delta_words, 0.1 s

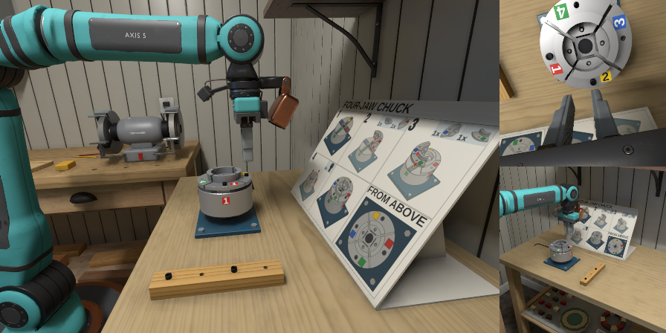R -10 124 528, 0 100 0, -11 0 99, 22. Camera 1134, -1 28 96, 100 4 0

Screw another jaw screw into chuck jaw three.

R left 28 down 6 near 60 tipaway 1
